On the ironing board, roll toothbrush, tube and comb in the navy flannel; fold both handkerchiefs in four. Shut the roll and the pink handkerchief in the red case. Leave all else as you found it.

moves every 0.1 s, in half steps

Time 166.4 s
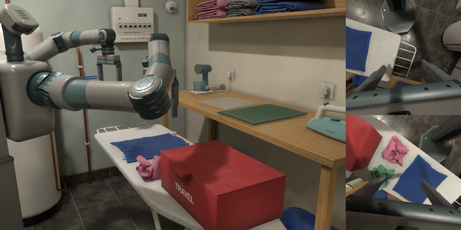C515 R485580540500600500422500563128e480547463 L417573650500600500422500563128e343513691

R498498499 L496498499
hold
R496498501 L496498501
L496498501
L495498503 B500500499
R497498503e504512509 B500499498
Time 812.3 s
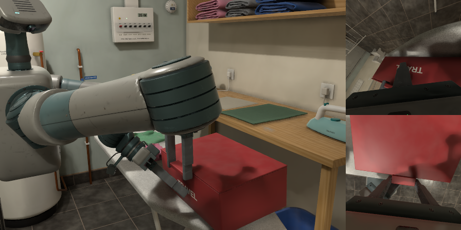C515 R500596445503600502545500411080e497525360 L505613444575562478494540592000e469564542

L497496503
R494500499 L497496503
L497496503
R491500498 L499498504
L499498502
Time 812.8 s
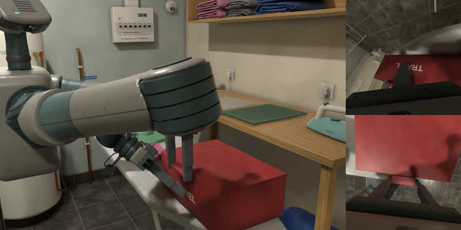C515 R501597445503600502545500411080e497525360 L504612443575562478494540592000e469564541

R491500498
L499498502
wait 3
R492498500 L501498504
R492496500 L503498503
R492494500
hold
L503498503
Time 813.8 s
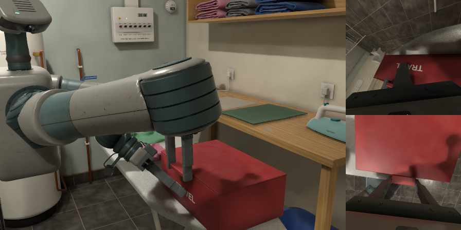C515 R500597445503600502545500411079e497525360 L503612443576562478494540592000e469564540

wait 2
L503500503
R492492500
R494490499 L503502505
hold
R494490499
hold
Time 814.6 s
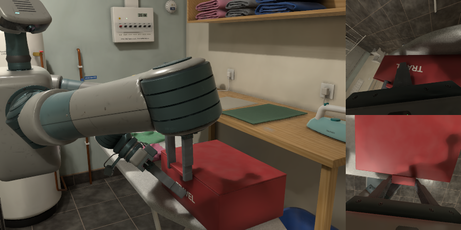C515 R500597445503600501545500411079e497525360 L503613443575562478494540592000e469564541

hold
R492490500 L503500505
R492488500
L503502505
R493486498
R493488498
hold
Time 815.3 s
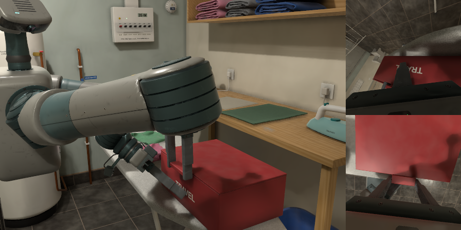C515 R500596445503600502545500411079e497525360 L503613443575562478494540592000e469564541

hold
R492490500
R492488500 L505500505
hold
R492488500
R491488498
hold
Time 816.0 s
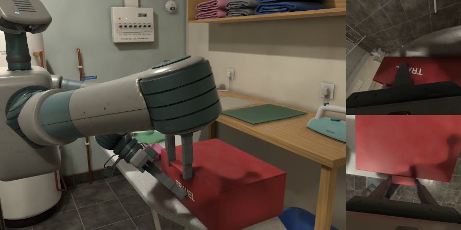C515 R500596445503600502545500411079e497524360 L503614443575562478494540592000e469565541

hold
hold
R493494498 L501498506503500497500
R494498499 L497498503505502497500
R494500499 L492498500509504496500
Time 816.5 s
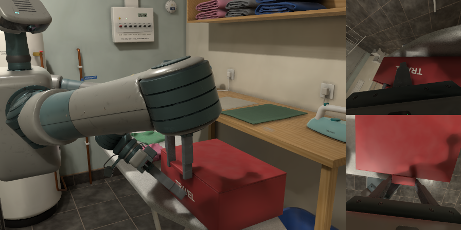C515 R500596445503600502545500411079e497525360 L503614443575562478495539592000e469564540

R494502499 L487498497513506493500
R494502499 L485496495520510491500
R494504499 L485496495528514489500
R496506499 L485500497533518490500
R496506501 L489500498535520490500
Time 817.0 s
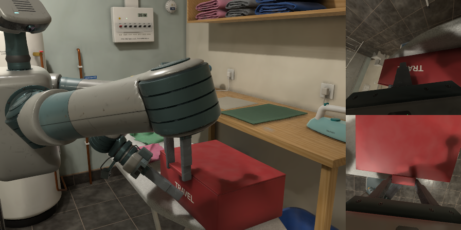C515 R500597445504600502545500411080e497525359 L501614442577561481505523597000e470559536

L492502502535520490500
L494502501535520490500
L495502503535520490500e502464475
L495502503535520490500e500480482
L497500505535520490500e501498487
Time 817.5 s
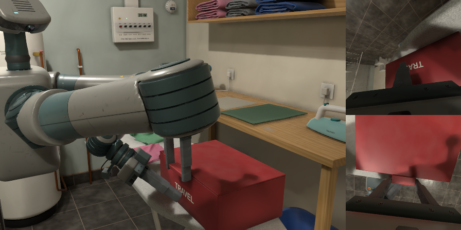C515 R500597445504600502545500411079e497526359 L500615442579559485520499598000e470551531

Re500498500 L497500505535522490500e501516494
L499498504535522490500e499522496
L499496504534520488500e500526498
L499498506534520488500e499522496
L501498506534520488500e499518496
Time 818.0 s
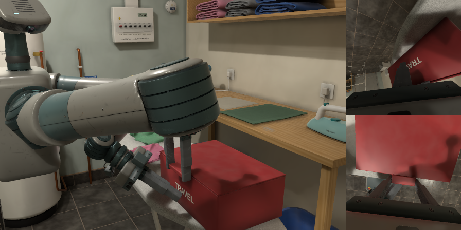C515 R500597445504600502545500411079e497525359 L500615443582556487532474591000e470555530

L504498507536520489500e500512498
L504496507535520490500e500508500
L504496507533518490500e500504502
L504496507529516491500e500502500
L504496507523514492500e500496498
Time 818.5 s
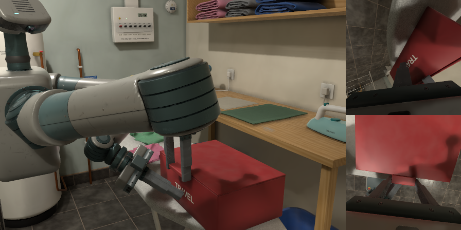C515 R500597445504600502545500411079e497525360 L502614444584553488541453578000e470556530

L503498505517510494500e500498498
hold
hold
hold
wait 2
L503498503
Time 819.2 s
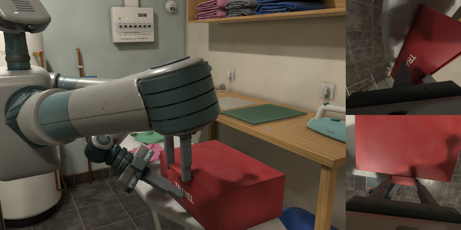C515 R500597445504600502545500411079e497525360 L502614445585552489542447574000e470556530

L508498506
L513498509
L515498511
L517498510
hold
